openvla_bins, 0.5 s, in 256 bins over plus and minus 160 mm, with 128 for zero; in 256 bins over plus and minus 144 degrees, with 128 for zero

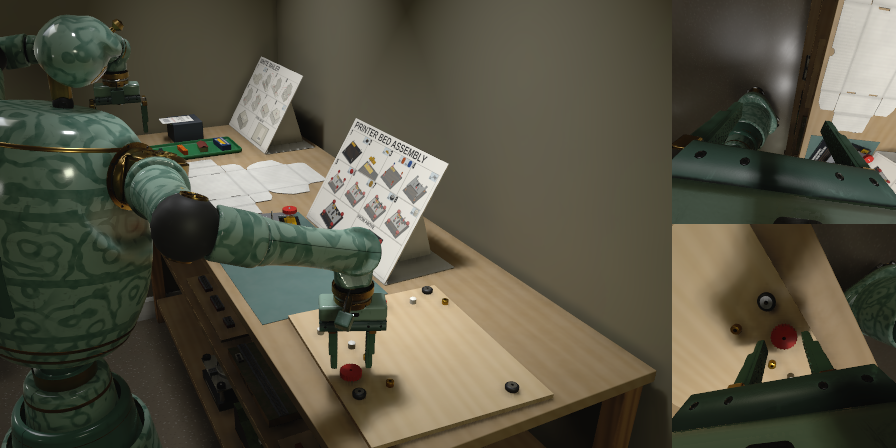R 26 234 1126, -1 91 42, -100 1 -4, 48. L -565 -249 1720, -1 91 41, 94 -13 31, 110. Base. Camera 720, 1 -91 -41

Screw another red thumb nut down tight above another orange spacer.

128 141 134 128 128 128 112 128 128 128 128 128 128 255 128 128 128
